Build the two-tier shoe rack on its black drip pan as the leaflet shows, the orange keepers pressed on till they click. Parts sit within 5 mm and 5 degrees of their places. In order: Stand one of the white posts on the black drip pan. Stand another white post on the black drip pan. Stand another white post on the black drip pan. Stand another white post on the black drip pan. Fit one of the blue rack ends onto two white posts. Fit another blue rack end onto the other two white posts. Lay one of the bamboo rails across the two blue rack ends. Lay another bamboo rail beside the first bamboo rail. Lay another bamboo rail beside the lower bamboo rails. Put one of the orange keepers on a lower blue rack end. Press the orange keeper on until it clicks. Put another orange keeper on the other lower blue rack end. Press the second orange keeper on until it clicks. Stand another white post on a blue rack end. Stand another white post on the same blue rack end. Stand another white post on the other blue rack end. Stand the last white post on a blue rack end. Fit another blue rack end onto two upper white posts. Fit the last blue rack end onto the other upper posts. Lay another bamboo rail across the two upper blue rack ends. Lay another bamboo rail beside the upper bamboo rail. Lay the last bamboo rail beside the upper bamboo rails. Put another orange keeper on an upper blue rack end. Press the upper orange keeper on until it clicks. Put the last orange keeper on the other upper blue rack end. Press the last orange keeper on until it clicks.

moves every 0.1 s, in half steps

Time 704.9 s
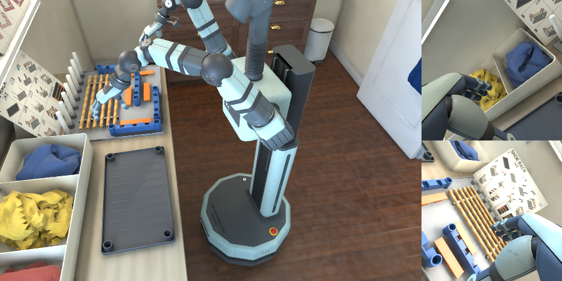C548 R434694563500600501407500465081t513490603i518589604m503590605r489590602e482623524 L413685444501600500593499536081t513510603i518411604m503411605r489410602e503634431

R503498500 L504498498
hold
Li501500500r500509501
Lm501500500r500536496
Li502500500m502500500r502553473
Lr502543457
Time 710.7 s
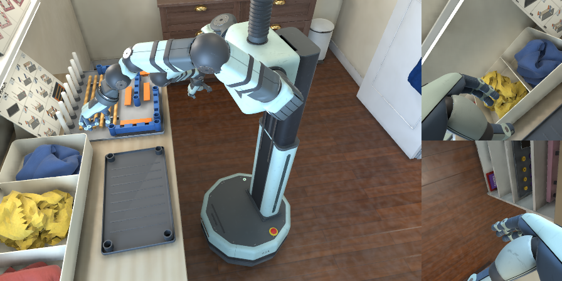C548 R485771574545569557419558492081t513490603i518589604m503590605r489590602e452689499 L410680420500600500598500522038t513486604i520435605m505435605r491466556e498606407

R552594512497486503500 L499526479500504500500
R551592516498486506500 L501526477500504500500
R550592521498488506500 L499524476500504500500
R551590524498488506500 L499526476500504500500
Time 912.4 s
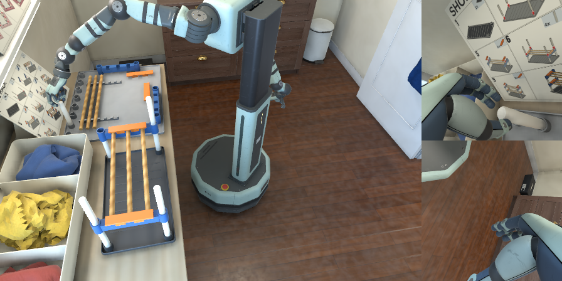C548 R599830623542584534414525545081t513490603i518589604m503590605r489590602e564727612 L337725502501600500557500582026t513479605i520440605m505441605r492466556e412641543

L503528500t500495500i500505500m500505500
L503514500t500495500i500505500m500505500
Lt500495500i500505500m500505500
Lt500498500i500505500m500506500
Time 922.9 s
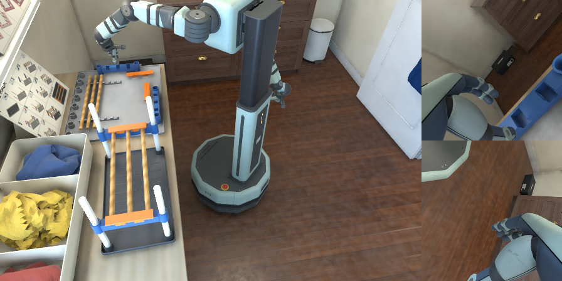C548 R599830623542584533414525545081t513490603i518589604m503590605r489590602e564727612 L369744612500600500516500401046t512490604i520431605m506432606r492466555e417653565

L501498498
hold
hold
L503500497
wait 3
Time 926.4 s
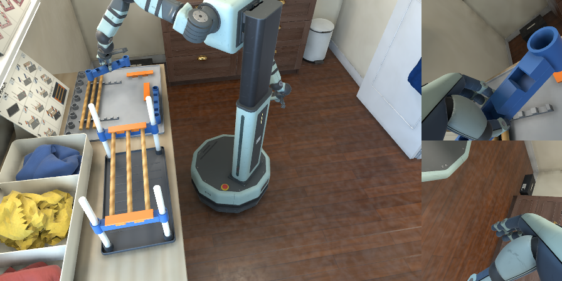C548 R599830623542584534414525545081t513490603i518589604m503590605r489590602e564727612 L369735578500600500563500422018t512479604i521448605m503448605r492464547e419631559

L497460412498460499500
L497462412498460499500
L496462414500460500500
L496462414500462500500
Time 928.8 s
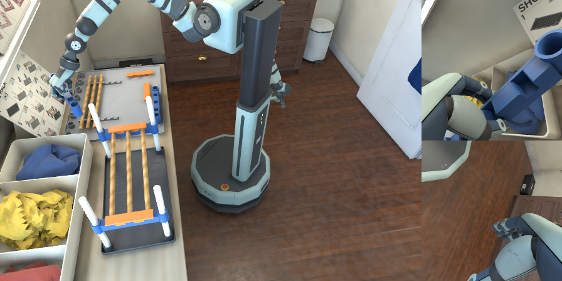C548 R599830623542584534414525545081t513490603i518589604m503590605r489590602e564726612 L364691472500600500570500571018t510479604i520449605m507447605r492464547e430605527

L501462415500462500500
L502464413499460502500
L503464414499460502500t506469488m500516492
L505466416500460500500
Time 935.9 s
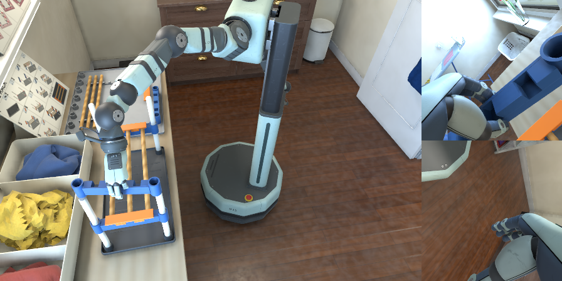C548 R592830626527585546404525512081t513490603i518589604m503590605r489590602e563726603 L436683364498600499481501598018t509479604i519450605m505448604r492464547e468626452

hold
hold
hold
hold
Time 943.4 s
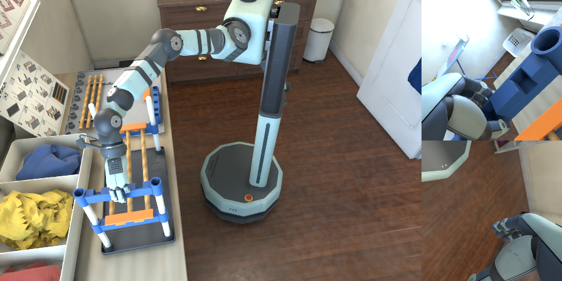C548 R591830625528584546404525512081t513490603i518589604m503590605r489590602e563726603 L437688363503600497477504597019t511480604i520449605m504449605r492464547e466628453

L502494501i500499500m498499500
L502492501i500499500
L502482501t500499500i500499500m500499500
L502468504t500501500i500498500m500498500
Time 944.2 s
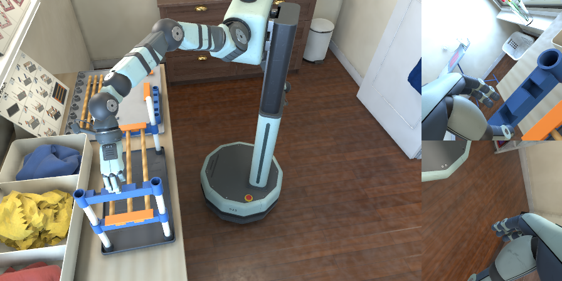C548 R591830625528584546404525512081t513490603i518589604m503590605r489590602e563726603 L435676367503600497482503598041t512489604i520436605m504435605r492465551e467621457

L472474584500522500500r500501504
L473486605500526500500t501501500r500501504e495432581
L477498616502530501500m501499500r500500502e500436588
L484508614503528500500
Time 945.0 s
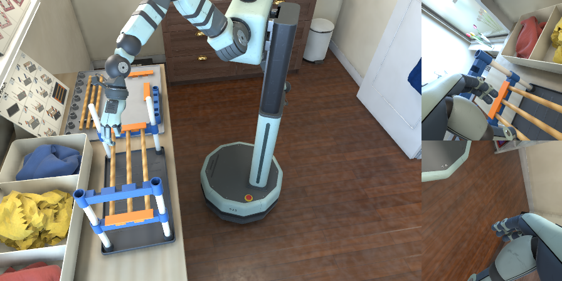C548 R591830625528584546404525512081t513490603i518589604m503590605r489590602e563726603 L425678412501600497520503598047t512491604i520432605m505432605r492466555e468599489

L488518615502528501500
L492522613503528500500
L493528611501528498500
L495532613500530500500
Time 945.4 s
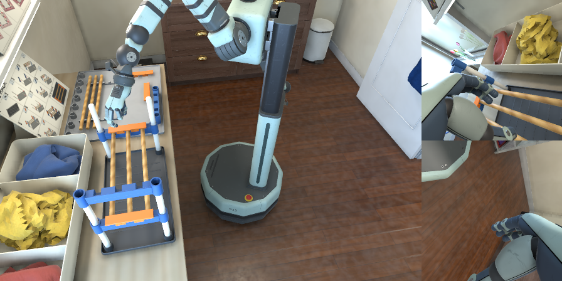C548 R591830625528584546404525512081t513490603i518589604m503590605r489590602e563726603 L423683435501600498540502592047t512491604i520432605m505431605r492466555e472595503

L496536611502530501500
L500540609503528500500
L503544606503528500500e504508558
L505548603500528500500e500514557
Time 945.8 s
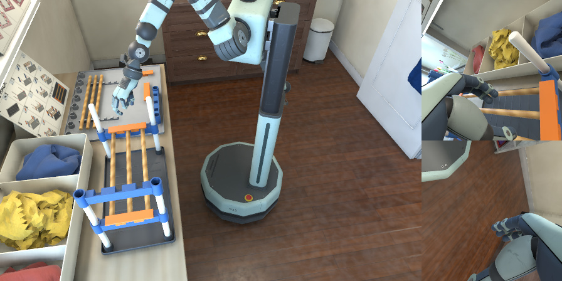C548 R591830625528584546404525512081t513490603i518589604m503590605r489590602e563726603 L423692458500600499558501581047t512491604i520432605m505431605r492466555e474595515

L507554602500530500500e498518553
L511558600503530500500e497516541
L512562598503528500500e494514526
L512562595500528500500e490512510
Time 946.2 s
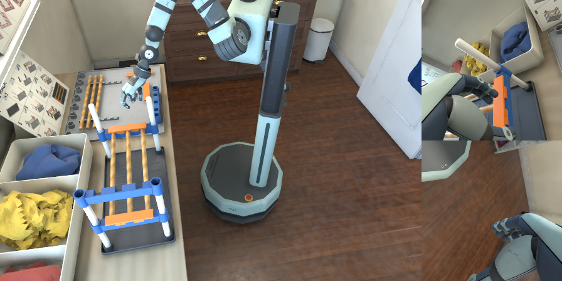C548 R591830625528584546404525512081t513490603i518589604m503590605r489590602e563726603 L425704479500600499574501568047t512491604i520432605m505431605r492466555e473599524

L513564594500528500500e482514500
L513564594502528501500e475522505
L513564597502528501500e472532515
L513564597501528498500e469538519
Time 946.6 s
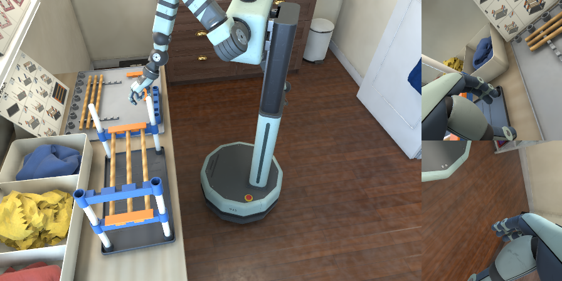C548 R591830625528584546404525512081t513490603i518589604m503590605r489590602e563726603 L427718498500600499586501552047t512491604i520432605m505431605r492466555e468603526

L513564597501528498500e464544515
L513564597502528501500e463552519
L513564594502528501500e460558517
L513562594502528501500e463562519
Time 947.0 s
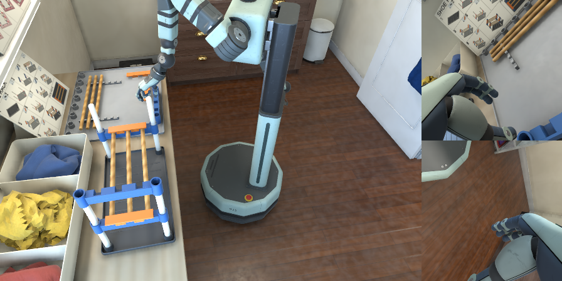C548 R591830625528584546404525512081t513490603i518589604m503590605r489590602e563727603 L429731518500600500594500533047t512491604i520432605m505431605r492466555e461614529

L513560591500526500500e464564515
L512558585500526500500e472564515
L511546569502520501500e475554508
L509532546502514501500e485538508
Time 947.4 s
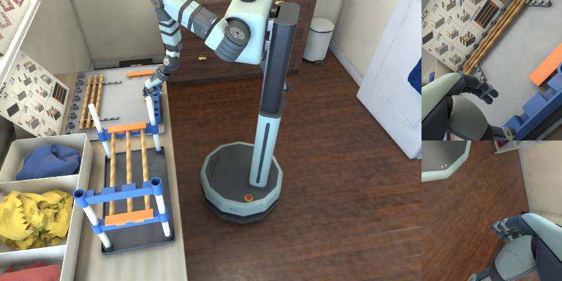C548 R591830625528584546404525512081t513490603i518589604m503590605r489590602e563727603 L431742535500600500598500518047t512491604i520432605m505431605r492466555e455626532

L505516525500508500500
hold
hold
hold
hold
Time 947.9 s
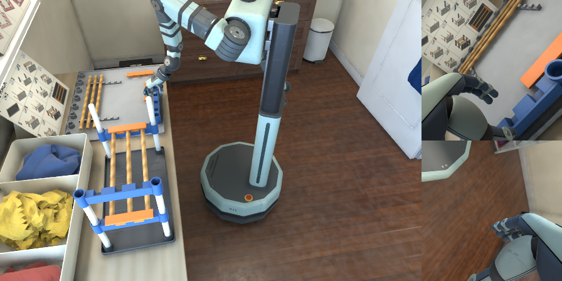C548 R591830625528584546404525512081t513490603i518589604m503590605r489590602e563726603 L431743537500600500599500515047t512491604i520432605m505431605r492466555e454629534

hold
L501500496
L499500494
hold
hold
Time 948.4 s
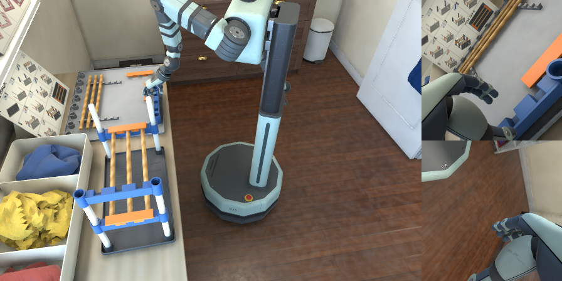C548 R591830625528584546404525512081t513490603i518589604m503590605r489590602e563726603 L431744536500600500599500515047t512491604i520432605m505431605r492466555e454629533

L503502497t500499500i500501500
L505514494501500498500t500496500i500504500m500504500
L506530492t500495500i500505500m500505500
L505548491t500495500i500505500m500505500
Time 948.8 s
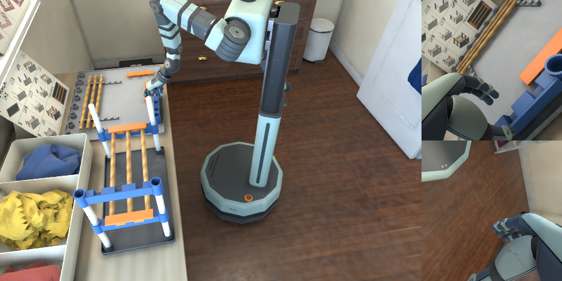C548 R591830625528584546404525512081t513490603i518589604m503590605r489590602e563726603 L432747535501600500599499515041t513488604i520435605m505435605r492466555e453632533

L504556495t500496500i500505500m500505500
L503550500t500496500i500505500m500505500
L503536500t500496500i500504500m500505500
L501520498500500500500t500496500i500504500m500505500
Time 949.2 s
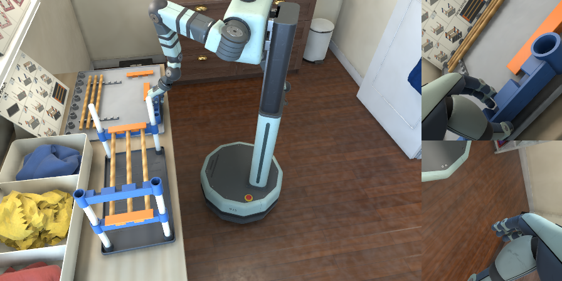C548 R591830625528584546404525512081t513490603i518589604m503590605r489590602e563726603 L432756535501600500599499515031t513483604i520440605m505440605r492466555e451642535

L501510498t500496500i500504500m500505500
Lt500496500i500504500m500505500
Lt500496500i500504500m500505500
Lt499500500i500505500m500499500
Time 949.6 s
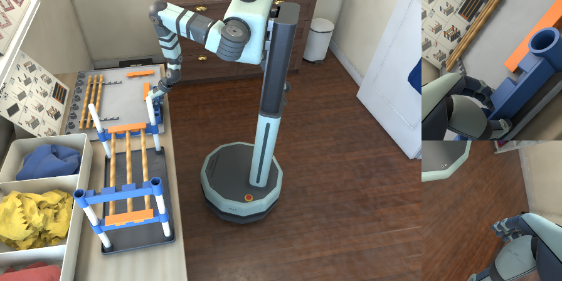C548 R591830625528584546404525512081t513490603i518589604m503590605r489590602e563726603 L432758535501600500599499515022t513480605i520445605m505446606r492466555e451643535

Lt500498500i499500500m500501500
Lt501487497i499504499m500506498r500500499
Lt503475491i498510496m499512495r500500497
Lt503469487i498515495m499515493
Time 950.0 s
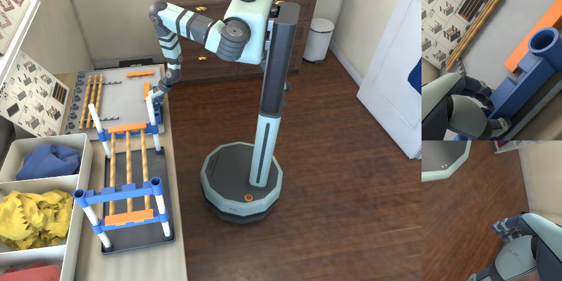C548 R591830625528584546404525512081t513490603i518589604m503590605r489590602e563726603 L432758535501600500599499515019t513478604i520446605m505446605r492466554e451643535

Lr500500498
L501494498i498515495m499516493r500500498
L503474497i498516494r500500498
L501452493500496500500r500500498
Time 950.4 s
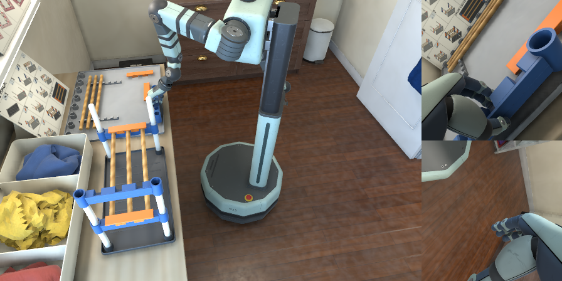C548 R591830625528584546404525512081t513490603i518589604m503590605r489590602e563726603 L432755535501600500599499515018t513477604i519446605m504446605r492466551e451641535

L492432478500488500500
L485422462500480500500r500500498
L478418442500472500500
L472420430500466500500
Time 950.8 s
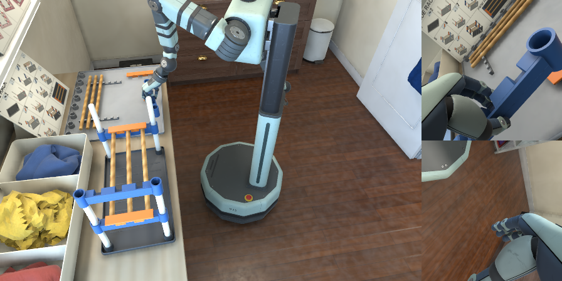C548 R591830625528584546404525512081t513490603i518589604m503590605r489590602e563726603 L428739526501600500595499531018t513477604i519446605m504447605r492466549e453627528

L470418423500462500500r500499499
L472418425500460500500
L472418425500460500500
L472420425499460502500t502471488r500499499
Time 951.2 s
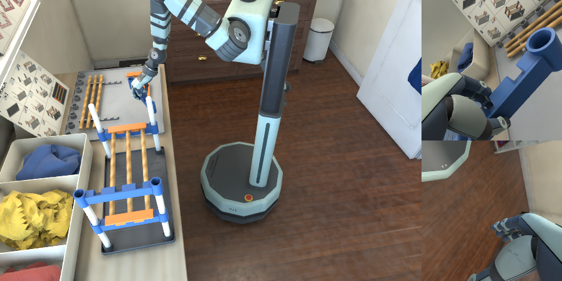C548 R591830625528584546404525512081t513490603i518589604m503590605r489590602e563726603 L422723511501600501583499556018t513477604i519446605m504447605r492465548e457611515

L470418423499460502500
L472418425500460500500
L472418425500462500500
L472420425500462500500
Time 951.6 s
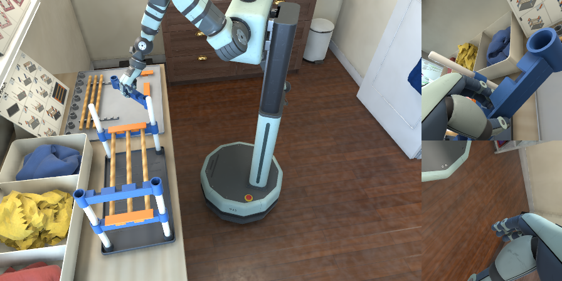C548 R591830625528584546404525512081t513490603i518589604m503590605r489590602e563726603 L416708497500600501566499575018t512477604i519446605m504446605r492464547e465601504

L470420426499462502500
L472420427499460502500
L472418427500460500500
L473418426500460500500
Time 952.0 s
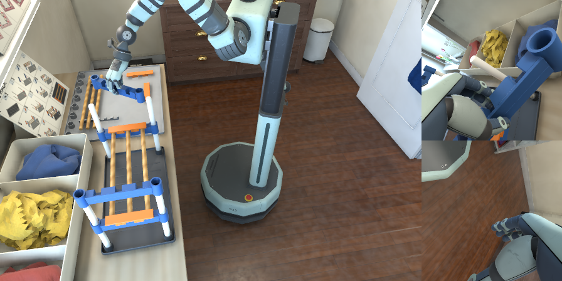C548 R591830625528584546404525512081t513490603i518589604m503590605r489590602e563726603 L410692482500600501543499591018t512477604i519446605m504446605r492464547e470596498

L475424427500464500500
L477432434500466500500
L482444446499472502500
L489460463499480502500
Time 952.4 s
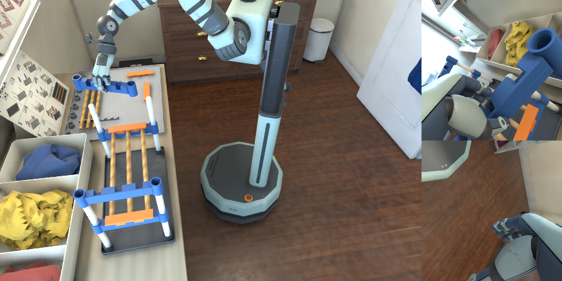C548 R591830625528584546404525512081t513490603i518589604m503590605r489590602e563726603 L404677467500600500518500598018t512477604i519446605m504446605r492464547e470596497

L497478482
hold
hold
hold
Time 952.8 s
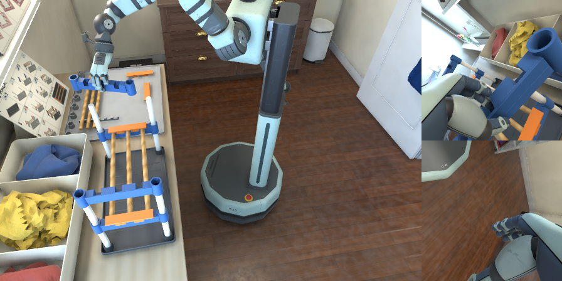C548 R591830625528584546404525512081t513490603i518589604m503590605r489590602e563726603 L404676466500600500516500599018t512477604i519446605m504446605r492464547e470597497

hold
hold
hold
L503500503
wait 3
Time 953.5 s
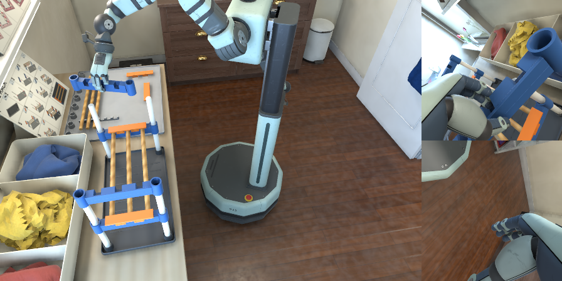C548 R591830625528584546404525512081t513490603i518589604m503590605r489590602e563726603 L404676466500600500516500599018t512477604i519446605m504446605r492464547e470597497

B502497504
B509488517
B518476535
B528465551
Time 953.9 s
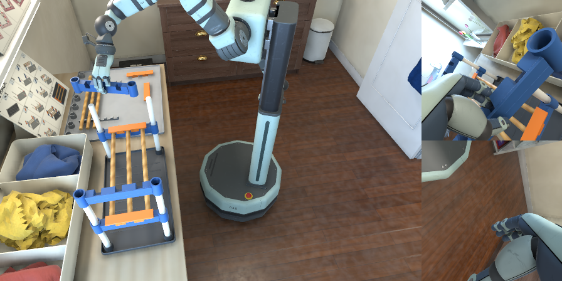C548 R586830631525584548403524508081t513490603i518589604m503590605r489590602e558726609 L407676463499600501511499599018t512477604i519446605m504446605r492464547e470597499

B534458562
Lt501471488m500516492 B538453568
B537454569
B534458562
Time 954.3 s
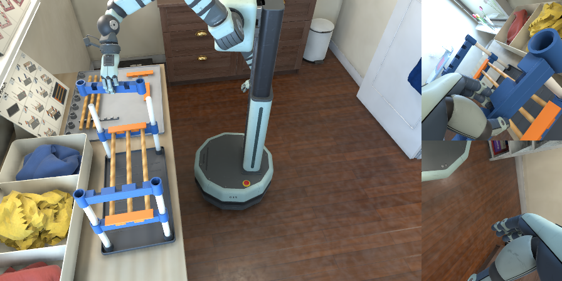C548 R559830660516584551404525490081t513490603i518589604m503590605r489590602e536726631 L413676462500600500492500600018t511477604i519446605m504446605r492464547e470597507

B527466551
B518477534
B509490516
hold
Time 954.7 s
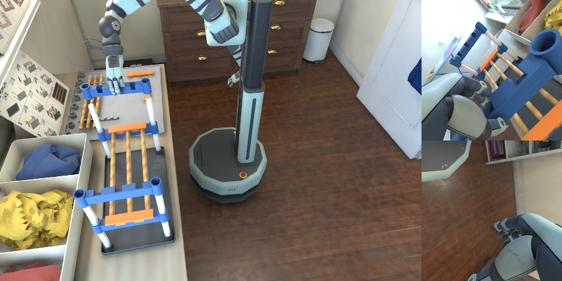C548 R541830673511584552405525479081t513490603i518589604m503590605r489590602e522726642 L417676461500600500482500598018t511477604i519447605m504446605r492464547e470597511

hold
hold
hold
hold
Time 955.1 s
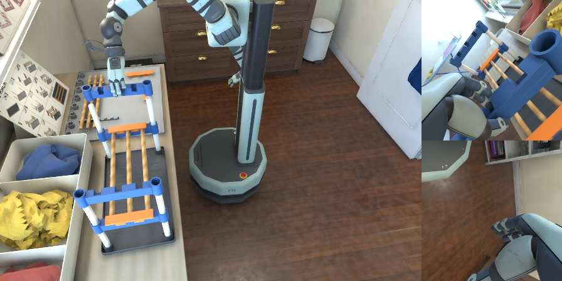C548 R542830671511584553405525480081t513490603i518589604m503590605r489590602e522726641 L419676459499600500482500598018t511477604i519447605m504446605r492464547e470597511

Lt504471488
hold
hold
L504508498500496500500
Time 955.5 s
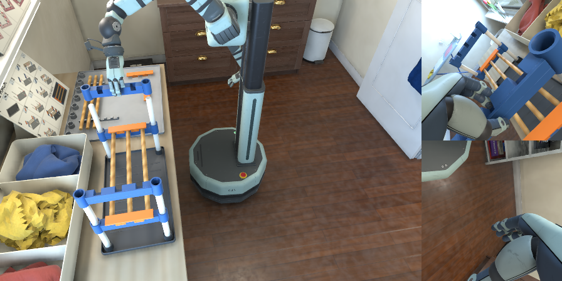C548 R541830672511584553405525480081t513490603i518589604m503590605r489590602e522726641 L418676460499600500482500598018t511477604i520447605m504446605r492464547e470597511

L501518498498492499500
L498520499498492499500
L498516499
L503522500
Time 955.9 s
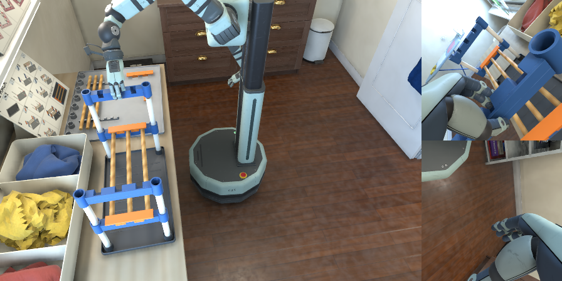C548 R541830672511584553405525480081t513490603i518589604m503590605r489590602e522726641 L417680459500600499478501597018t511477604i520447605m504446605r492464547e467599510

L504532501
L504538501
L502534501
L502522501
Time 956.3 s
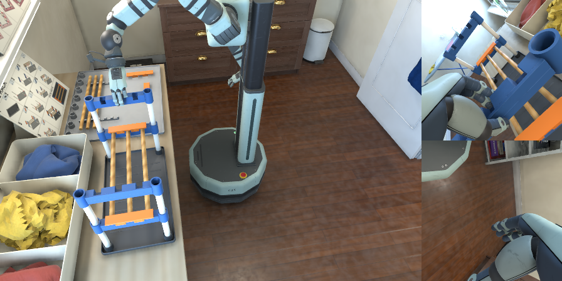C548 R541830672511584553405525480081t513490603i518589604m503590605r489590602e522726641 L418687459500600499478501597018t511477604i520447605m504446605r492464547e464602508

hold
hold
hold
hold
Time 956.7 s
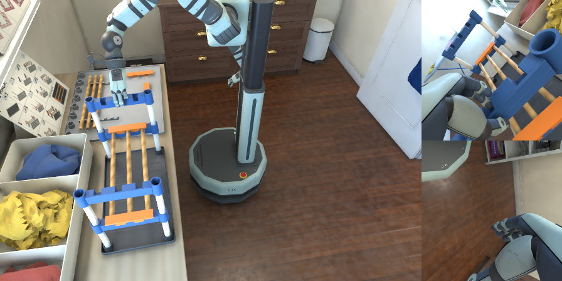C548 R541830672511584553405525480081t513490603i518589604m503590605r489590602e522726641 L418688459500600499478501597018t511477604i520447605m504446605r492464547e464602508

hold
L503498500t502482495i499510497m500510496
L504496501t500497499i500502499m500502499
L506494499t500501500i500499500m500499500
L503490500
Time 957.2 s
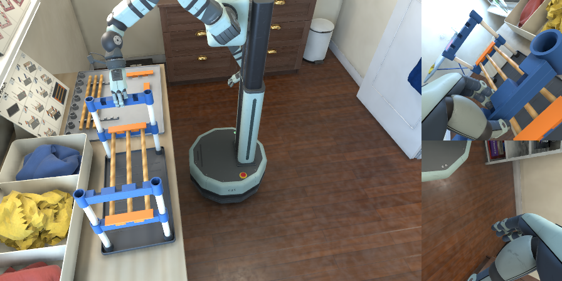C548 R541830672511584553405525480081t513490603i518589604m503590605r489590602e522726641 L418688459500600499478501597022t511480605i520446605m505445606r492464547e464602508

L503476500i500499500m500499500
L502462501t500500499i500499500m500499500
L503448503t500503500i500496500m500496500
L501442506500502500500t501506500i500493500m500493500r500501503
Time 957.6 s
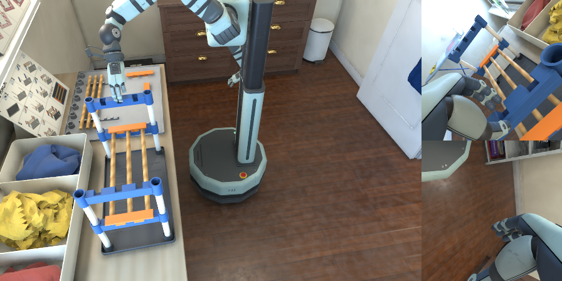C548 R541830672511584553405525480081t513490603i518589604m503590605r489590602e522726641 L418680459500600499478501597027t511481604i520443605m505442606r492464547e466599510

L491454521499508502500i500493500m500493499r500501504
L479476537497516500500t501503500r500501505
L466498557494526498500m501498500r500501505
L455514570493532499500
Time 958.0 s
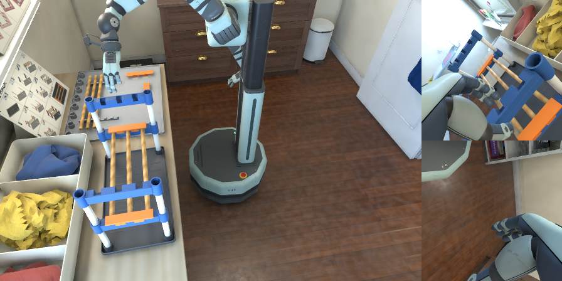C548 R541830672511584553405525480081t513490603i518589604m503590605r489590602e522726641 L412676467500600497491503600036t512485604i520437605m505436605r492466554e468597515

L451534579492536501500
L452550577492538501500r500500501
L454560574492540501500
L456564572493540502500
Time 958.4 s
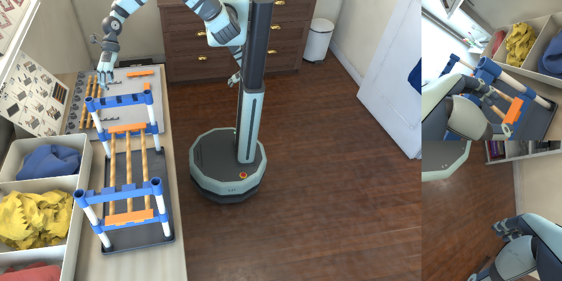C548 R541830672511584553405525480081t513490603i518589604m503590605r489590602e522726641 L402686483498600491519509598037t512485604i520437605m506436605r492466555e463599522

L456566572493538502500
L456566572492538504500
L456566572493538505500
L458564572493540505500
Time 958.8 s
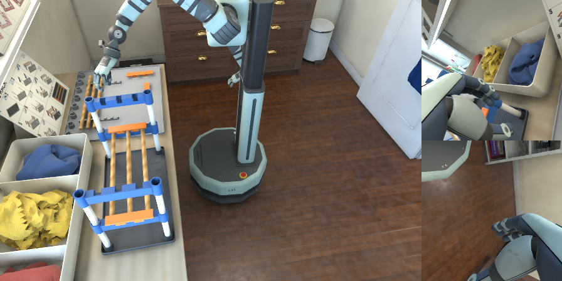C548 R541830672511584553405525480081t513490603i518589604m503590605r489590602e522726641 L393699496494599487541514590037t512485604i520437605m506436605r492466555e455606529

L457564574493540505500
L457564571493538505500
L454566571493538505500
L455566570495538506500
